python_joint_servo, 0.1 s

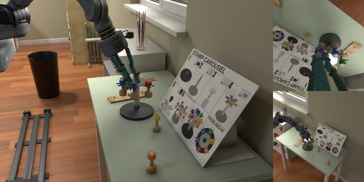R joints -31 68 41 97 18 22 45, 628 -198 171, 40 -14 -91, -86 28 -42, 26. Torso joints 822. Camera 406 -1123 570, 23 88 -42, 97 -25 -1
arm.servo_j([-0.546, 1.194, 0.724, 1.700, 0.320, 0.380, 0.777])
arm.gripper.move(0.026)
torso.move(0.822)

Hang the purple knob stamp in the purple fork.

arm.servo_j([-0.556, 1.198, 0.738, 1.702, 0.338, 0.361, 0.773])
arm.gripper.move(0.038)
